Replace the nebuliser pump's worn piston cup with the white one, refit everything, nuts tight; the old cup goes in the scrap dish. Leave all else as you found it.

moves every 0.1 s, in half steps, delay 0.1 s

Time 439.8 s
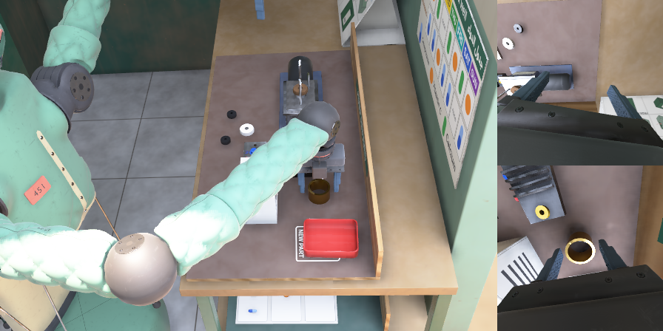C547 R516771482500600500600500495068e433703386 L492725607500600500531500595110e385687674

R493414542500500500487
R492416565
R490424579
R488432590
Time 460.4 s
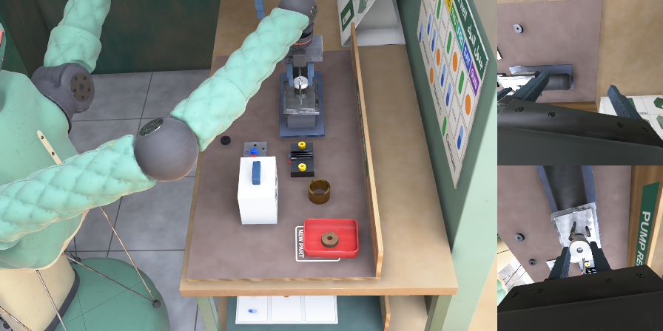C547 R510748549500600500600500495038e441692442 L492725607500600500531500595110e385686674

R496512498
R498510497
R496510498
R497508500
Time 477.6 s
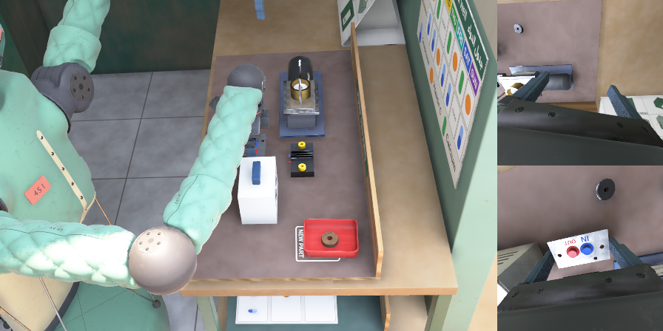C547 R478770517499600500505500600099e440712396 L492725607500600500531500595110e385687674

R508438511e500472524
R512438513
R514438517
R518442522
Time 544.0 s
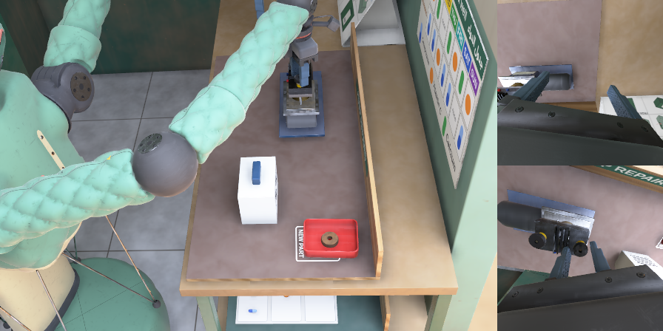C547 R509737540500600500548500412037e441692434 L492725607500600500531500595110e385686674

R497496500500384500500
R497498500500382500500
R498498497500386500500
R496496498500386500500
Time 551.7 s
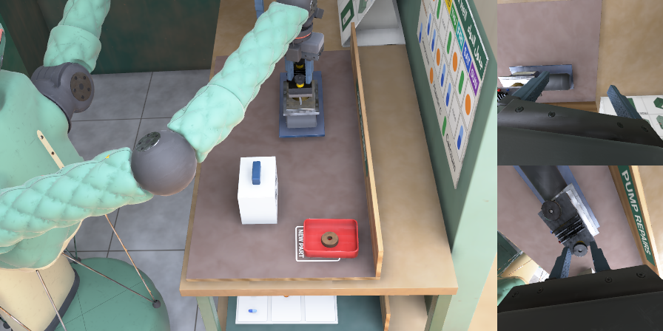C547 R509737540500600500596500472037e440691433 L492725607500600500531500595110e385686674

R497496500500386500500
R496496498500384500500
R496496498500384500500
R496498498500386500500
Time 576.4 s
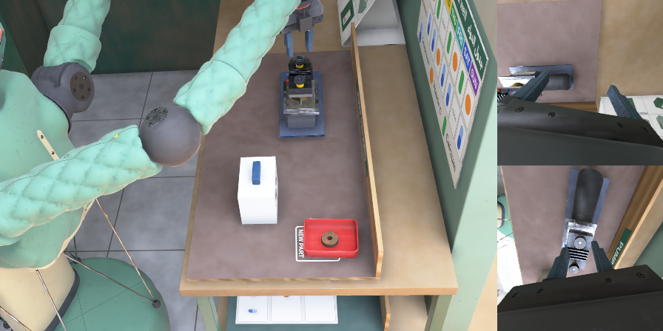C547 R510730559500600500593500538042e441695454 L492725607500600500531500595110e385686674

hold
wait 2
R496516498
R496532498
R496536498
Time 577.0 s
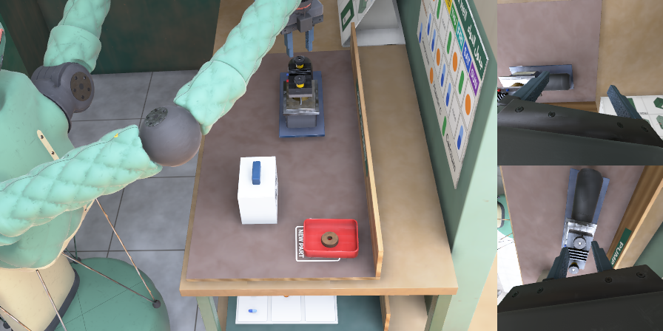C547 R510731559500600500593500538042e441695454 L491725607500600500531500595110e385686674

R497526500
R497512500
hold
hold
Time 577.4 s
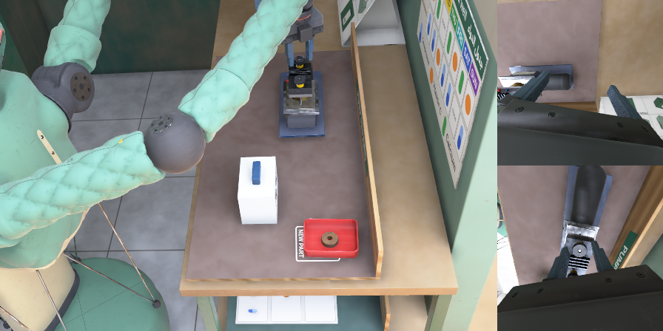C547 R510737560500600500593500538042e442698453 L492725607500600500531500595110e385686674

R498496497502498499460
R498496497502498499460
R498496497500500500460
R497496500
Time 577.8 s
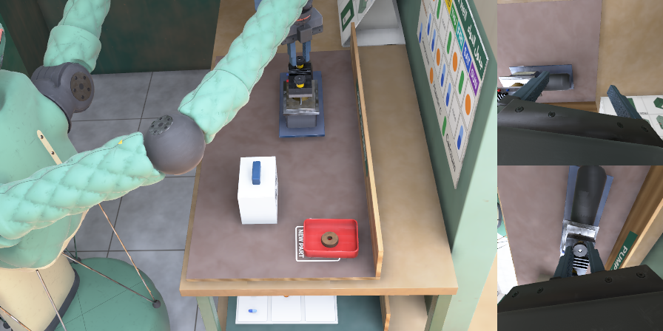C547 R510737559500600500592500538026e442698452 L492725607500600500531500595110e385686674

hold
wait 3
R497496500500542500500
R497496500500582500500
R497496500500604500500
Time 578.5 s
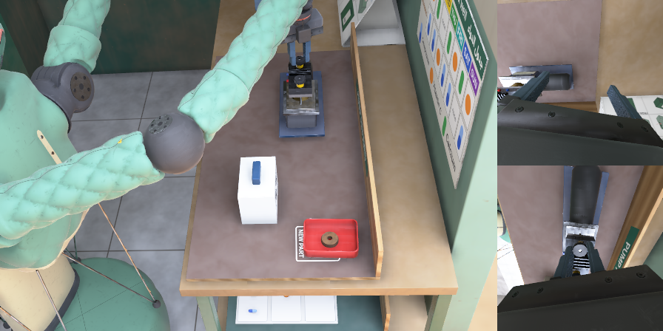C547 R510737559500600500598500520026e442698453 L492725607500600500531500595110e385686674

R497496500500604500500
R497496500500606500500
R497496500500608500500
R497496500500606500500e492486526
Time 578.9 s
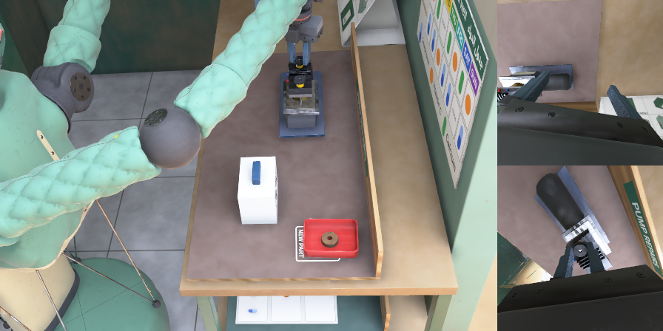C547 R510737559500600500586500449026e441695453 L492725607500600500531500595110e385686674

R497496500500606500500
R497496500500604500500
R497496500500606500500
R497496500500604500500
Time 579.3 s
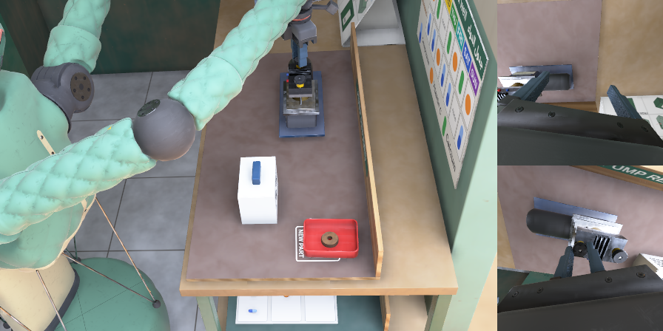C547 R510737559500600500529500404026e439690454 L492725607500600500531500595110e385686674

R497496500500606500500
R497496500500604500500
R497496500499606498500
R497496500499604498500
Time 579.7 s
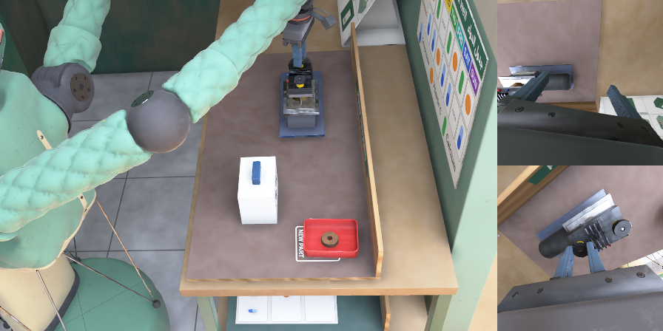C547 R510737559499600500456500410025e437685455 L492725607500600500531500595110e385686674

R497496500500606500500
R497496500500604500500e496500525
R497496500500598500500e502512520
R497496500500566500500
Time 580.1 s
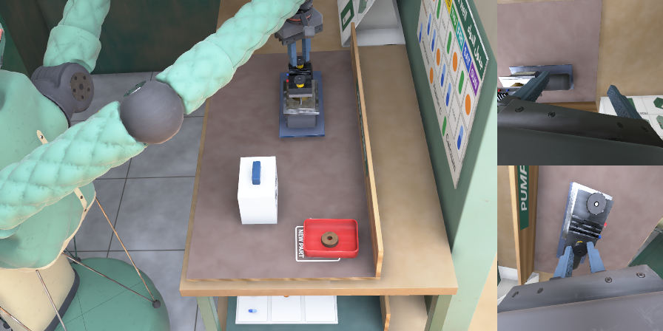C547 R510737559500600500408499462027e435681456 L491725607500600500531500595110e385686674

hold
hold
hold
R499496498502502499517
hold
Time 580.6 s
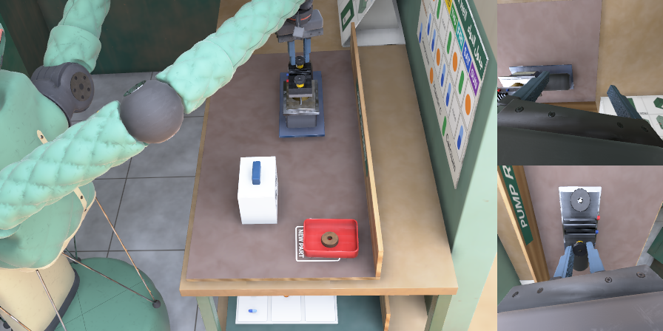C547 R510737559499600500402499482025e435681457 L492725607500600500531500595110e385686674

hold
hold
R494486499
R495462496500498500500
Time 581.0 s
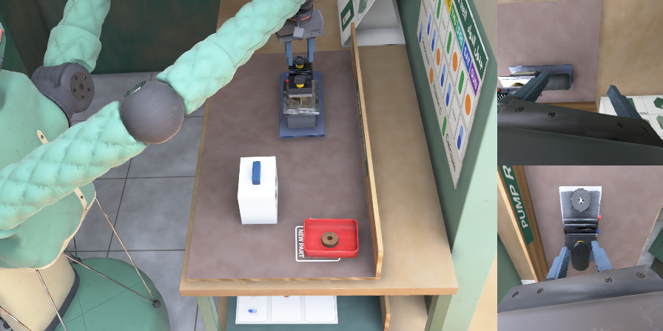C547 R510737559500600500402500482042e435681456 L492725607500600500531500595110e385686674

R495434494500494500500
R493412487500488500500
R489402478500480500536
R485398462500472500500
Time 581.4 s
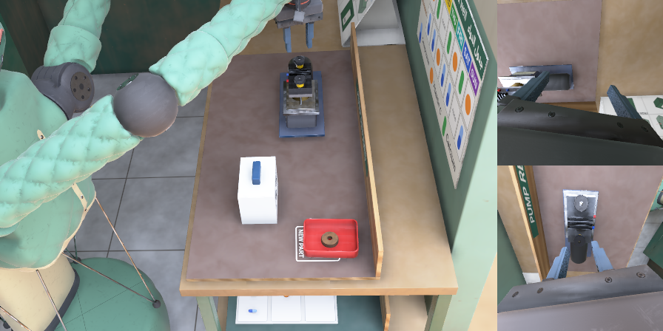C547 R510724558499600500403499476042e432677457 L492725607500600500531500595110e385686674

R478410442500466500500
R471430422500462500500
R466454409500462500500
R462476399500462500500
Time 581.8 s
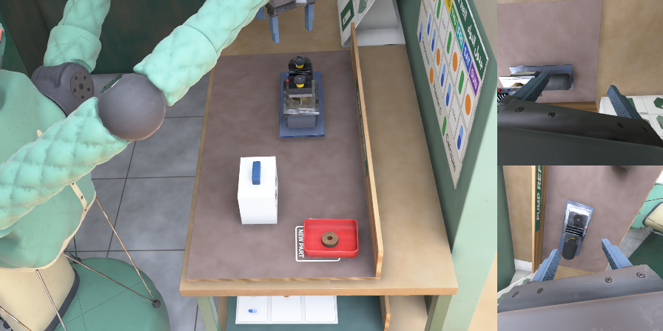C547 R505707546500600500412500453078e429669447 L492725607500600500531500595110e385686674

R461496398500464500500
R460510400500464500500
R461522402498462501500
R461532402498462501500
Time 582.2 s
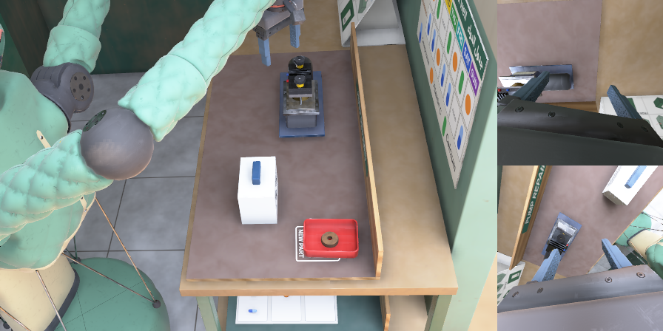C547 R498707525500600500427500431078e427667423 L492725607500600500531500595110e385686674

R464538405500464500500
R464542405500462500500
R464546410501462502500
R464554410500462503500
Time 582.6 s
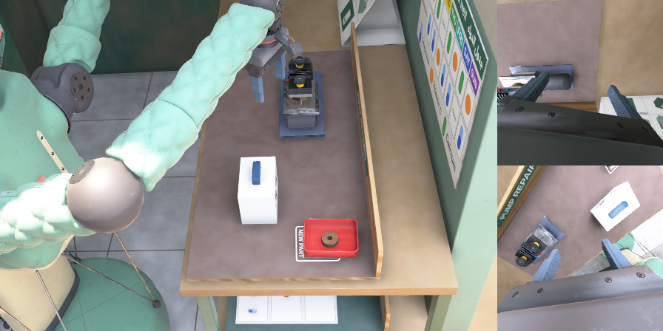C547 R490716505501600500449500414078e424672400 L492725607500600500531500595110e385687674

R466556416498464501500
R468560417500464500500
R468562422500464500500
R474564430500464500500
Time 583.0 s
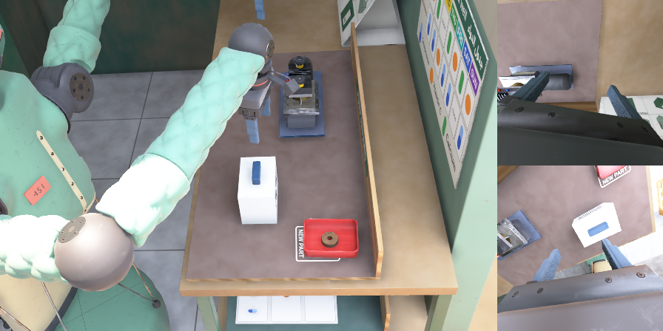C547 R484729488500600500473500404078e421681380 L492725607500600500531500595110e385687674

R480556448500468500500
R485544469498476501500
R491530484498486501500
R496520495500494500500
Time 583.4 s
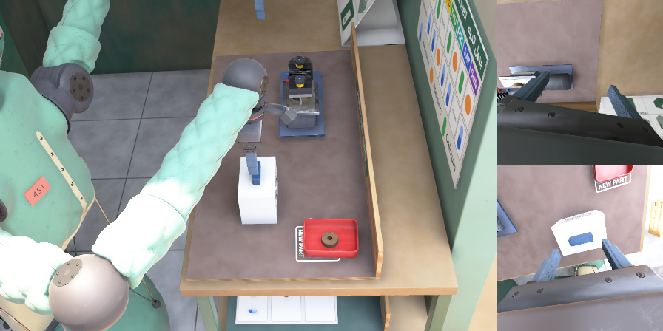C547 R480740478500600500494500400078e419690368 L492725607500600500531500595110e385687674

R498512497
R496504498
hold
hold
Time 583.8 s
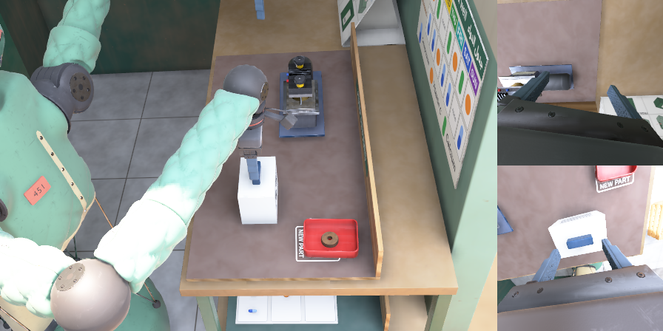C547 R480743478500600500495500400078e419692367 L492725607500600500531500595110e385687674

hold
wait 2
R499512498
R500528500
R500536500
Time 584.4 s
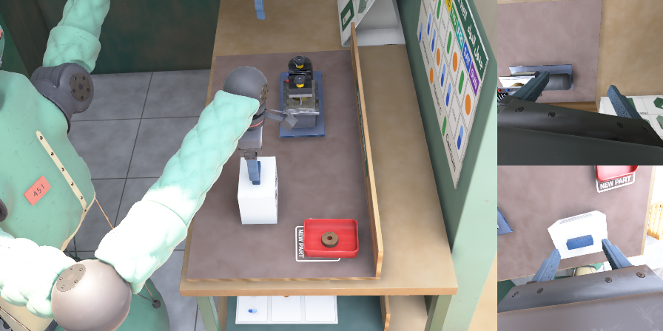C547 R480745478500600500495500400078e419693367 L491725607500600500531500595110e385687674

R497532500
R496526498
R496518498
R497510500
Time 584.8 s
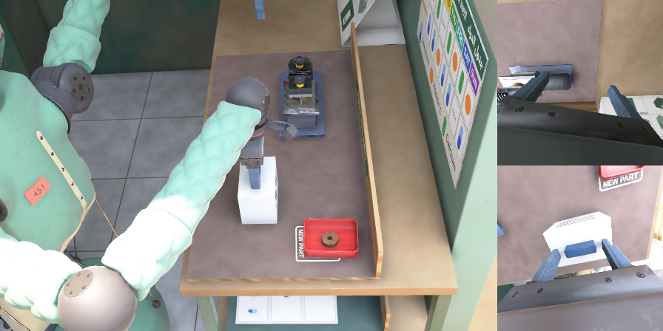C547 R481751478500600500495500400078e420696367 L492725607500600500531500595110e385687674

hold
hold
R498496497500498500460
R498496497500498500460
R497496500500500500460
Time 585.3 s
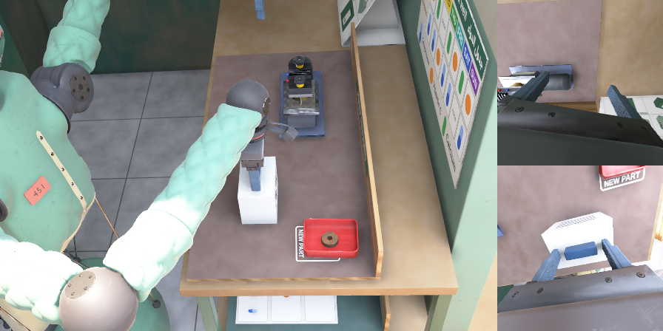C547 R481753478500600500495500400078e421697367 L492725607500600500531500595110e385687674

R497496500500500500460
R497496500500500500460
R497496500500500500490
R497496500500500500490
R498496497500500500490
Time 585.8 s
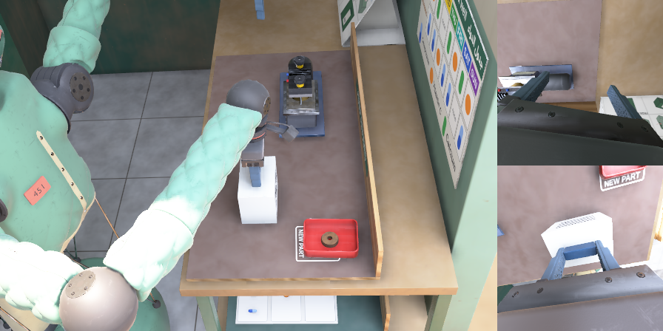C547 R481752478500600500495500400055e421697367 L492725607500600500531500595110e385687674

hold
hold
R497498500
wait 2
R498474501e503488510
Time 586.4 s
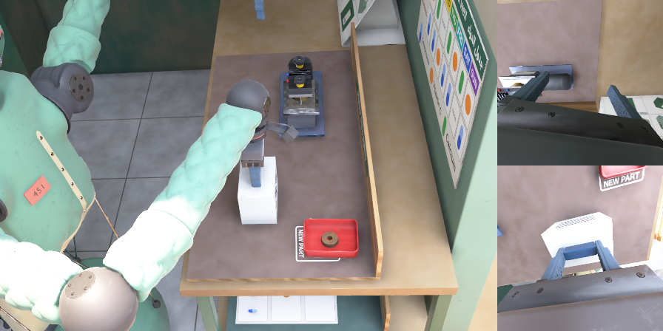C547 R481752478500600500495500400055e421697367 L492725607500600500531500595110e385687674

R499446506
R504416516
R509404530
R518400549
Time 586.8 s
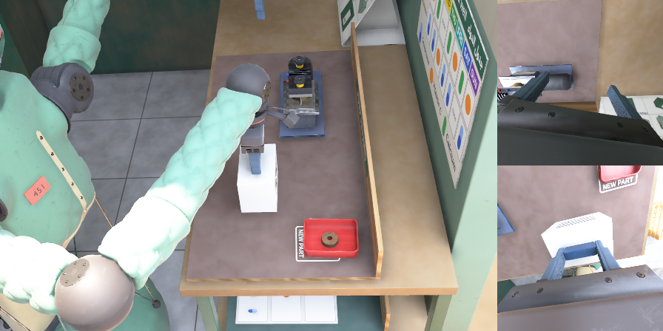C547 R482741480500600500495500400055e420692369 L492725607500600500531500595110e385687674

R522408561
R524418571
R529424578
R531430584
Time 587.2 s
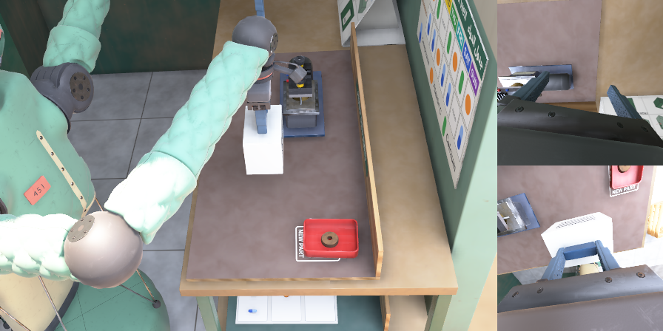C547 R487723494499600500495499400055e424683383 L492725607500600500531500595110e385687674

R532436588
R534442591
R534448591
R536452595
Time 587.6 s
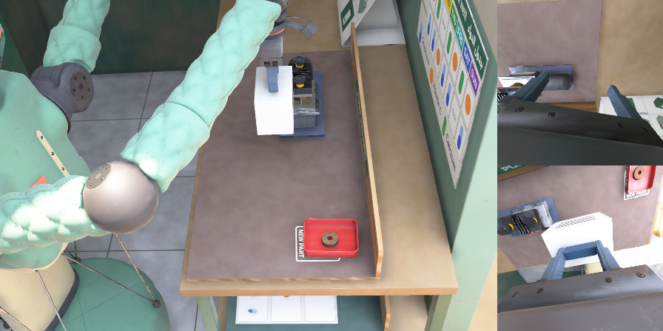C547 R495711513499600500495500400055e429677403 L492725607500600500531500595110e385687674

R535458596
R537464599
R537470599
R533480590
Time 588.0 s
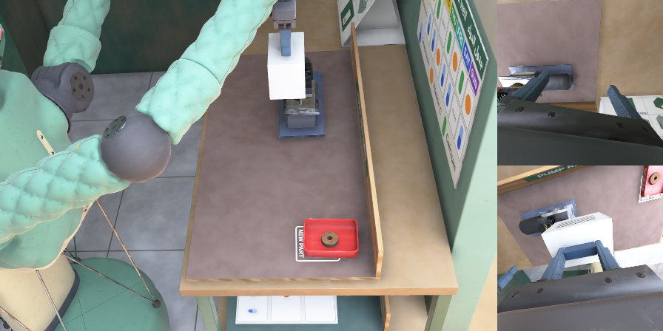C547 R503703533499600500495499400055e432675428 L492725607500600500531500595110e385686674

R527492575
R519502553
R513508535
R507510517
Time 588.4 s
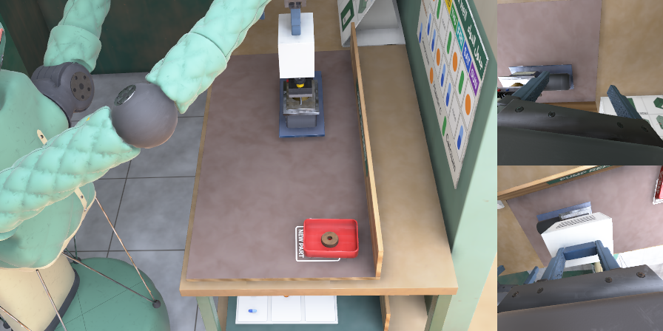C547 R509702548499600499495499400055e433676449 L492725607500600500531500595110e385686674

R501512509
R498508501
R496506498
R496504498
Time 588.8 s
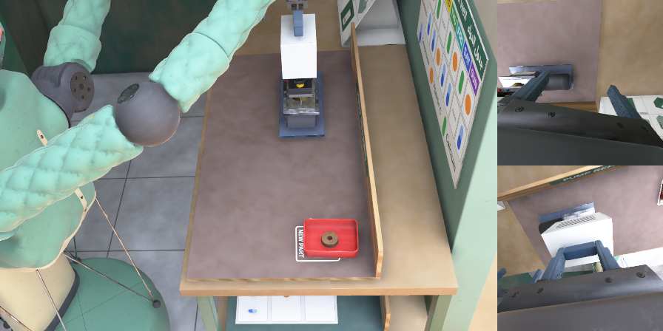C547 R510705550500600500495500400055e434678452 L492725607500600500531500595110e385686674

R496502498
R497500500
hold
hold
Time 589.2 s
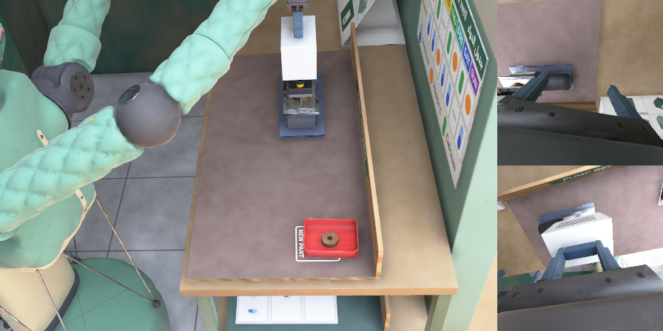C547 R510706550500600500495500400055e434678451 L492725607500600500531500595110e385686674

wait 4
R495496496
hold
hold
hold
R496516498
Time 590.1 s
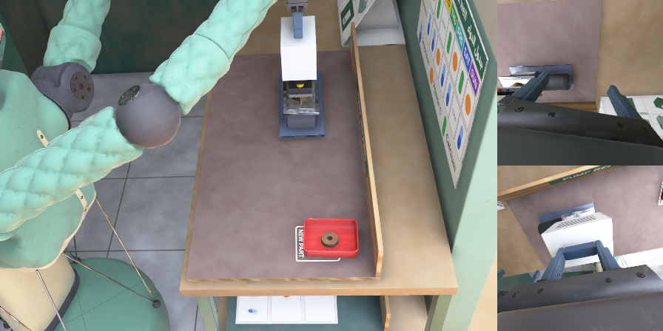C547 R510706550500600500495500400055e434678451 L492725607500600500531500595110e385686674

R496540498
R498564497
R498574497
R497570500
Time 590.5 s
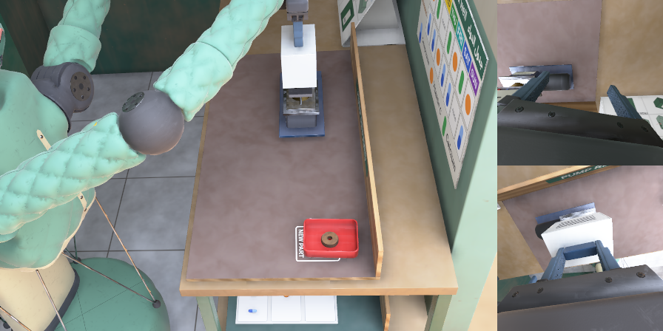C547 R510714550500600500495500400055e436681448 L492725607500600500531500595110e385686674

R496558501
R494538499
R496528498
R496516498
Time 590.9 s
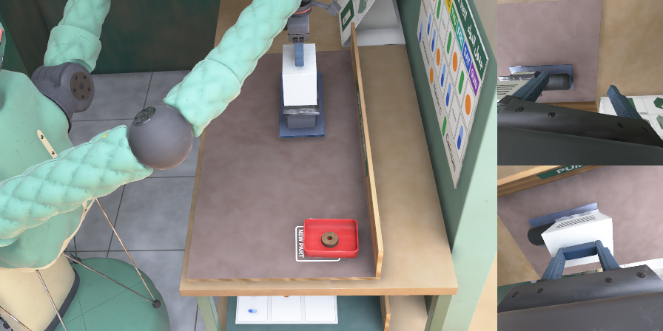C547 R510727550500600500495500400055e439687445 L492725607500600500531500595110e385686674

R498512497
R498508497e502510516
R496508498
hold
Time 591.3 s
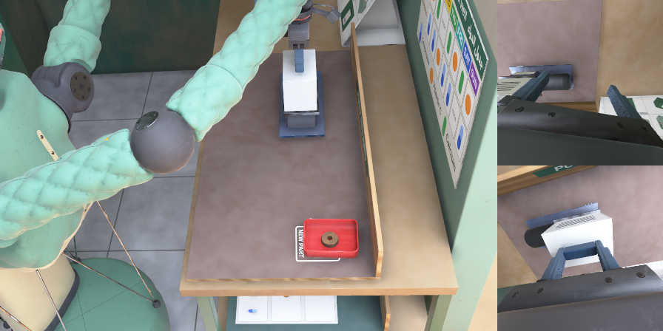C547 R510731550500600500495500400055e439688444 L492725607500600500531500595110e385686674

R496500498
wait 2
R496504498
R496508498
R496512498
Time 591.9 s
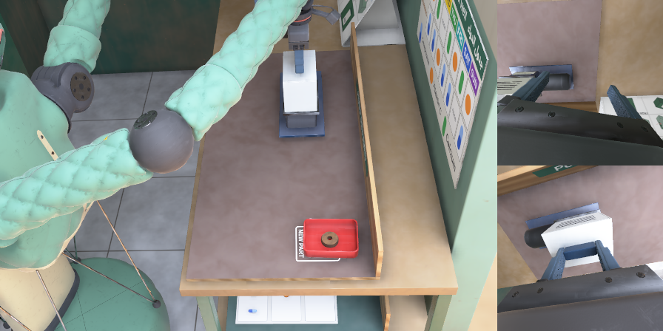C547 R510732550500600500495500400055e439688444 L492725607500600500531500595110e385686674

R497518500
R497522500
R496524498
hold
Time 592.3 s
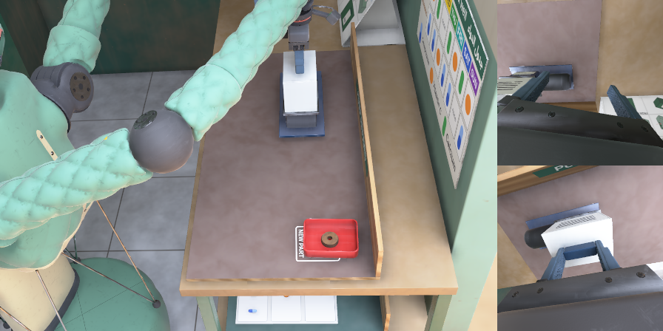C547 R510732550500600500495500400055e439688444 L491725607500600500531500595110e385686674

hold
R496520498
R496514498
R496510498
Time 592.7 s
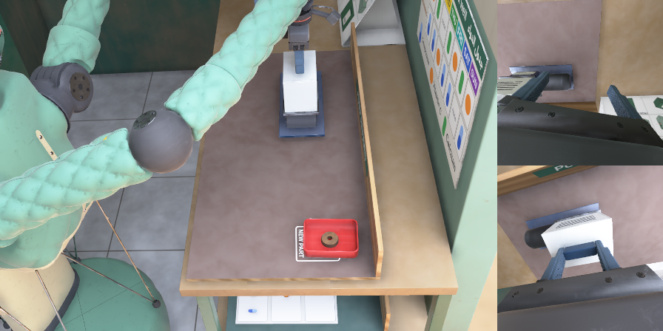C547 R510732550500600500495500400055e439688445 L491725607500600500531500595110e386686674

R496504498
R495498496
R495494496
hold
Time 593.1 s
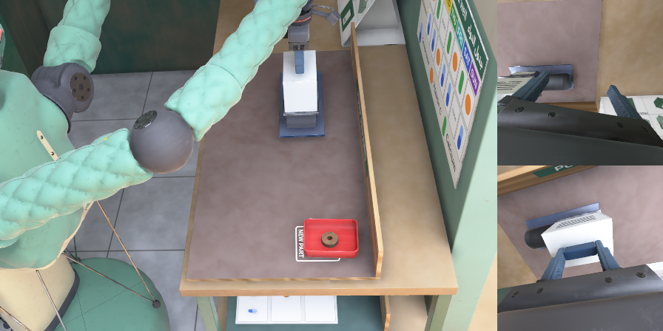C547 R510732550500600500495500400055e439688444 L492725607500600500531500595110e385686674

hold
R496494498500500500523
hold
hold
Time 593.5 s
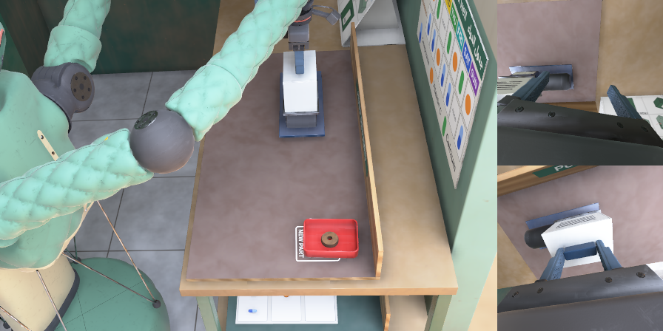C547 R510732550500600500495500400070e439688444 L492725607500600500531500595110e385686674

R496496498
R497486500
R497462500
R487436502
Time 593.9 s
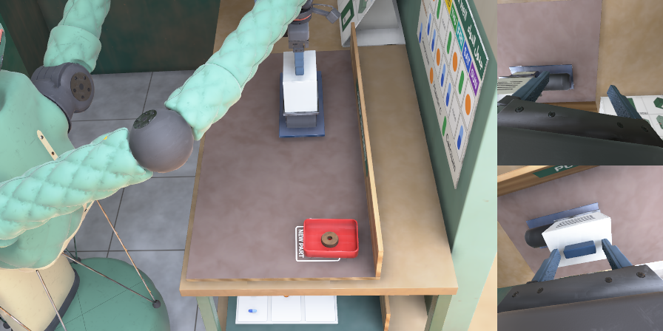C547 R510730550500600500495500400078e439688444 L492725607500600500531500595110e385686674

R466416507
R446416514500500500532
R436430517
R440452516
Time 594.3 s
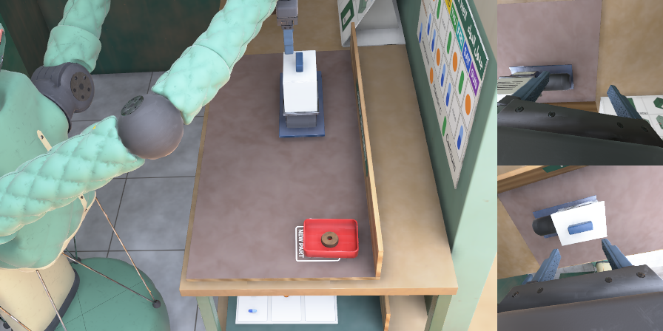C547 R502714552500600500495500400082e435680446 L491725607500600500531500595110e385686674

R452472512
R467488509
R479500505
R487504502
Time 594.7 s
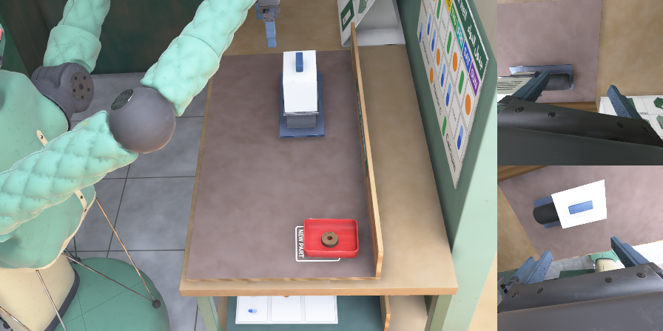C547 R494710555500600500495500400110e433675445 L492725607500600500531500595110e385686674

hold
hold
hold
hold
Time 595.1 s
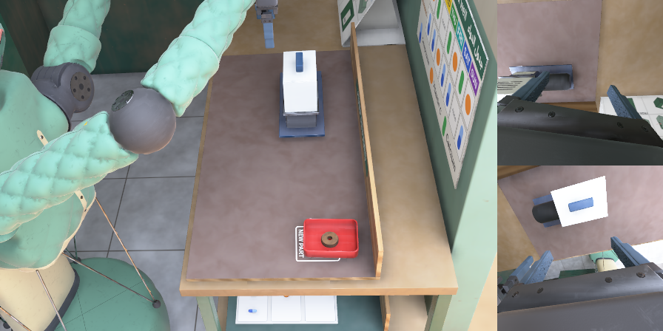C547 R493710555500600500495500400110e433675445 L492725607500600500531500595110e385686674

hold
hold
hold
hold
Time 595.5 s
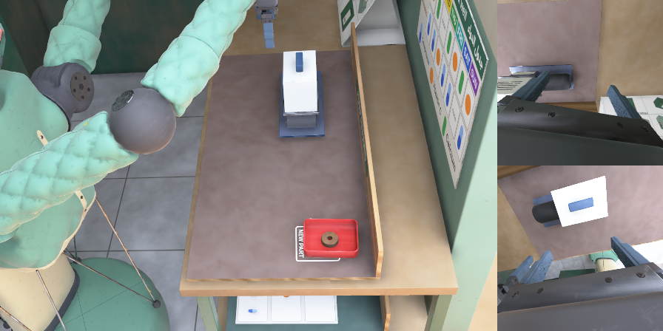C547 R493710555500600500495500400110e433675445 L492725607500600500531500595110e385686674

hold
hold
hold
hold
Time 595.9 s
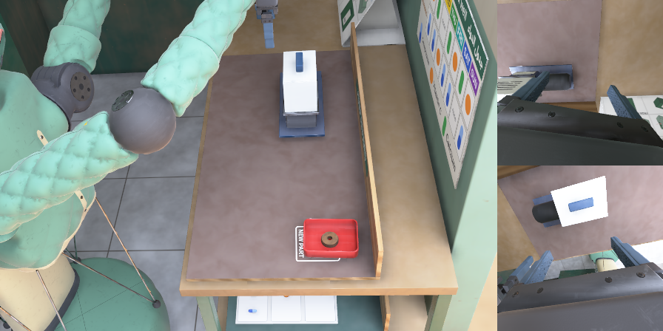C547 R493710555500600500495500400110e433675445 L492725607500600500531500595110e385686674

done
